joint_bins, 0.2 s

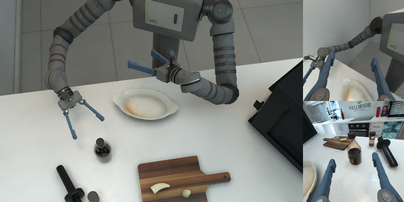R joints 40 42 -29 94 -106 59 -53, 673 -169 130, 53 76 -36, 82 -57 2, 124. L joints 55 23 -26 111 -94 102 -84, 388 -14 320, -37 -88 -29, -82 46 -35, 124. Camera 1163 239 1506, -45 -12 -89, -29 96 2

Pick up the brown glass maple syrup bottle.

129 124 125 123 127 126 127 255 136 127 122 121 123 133 119 255
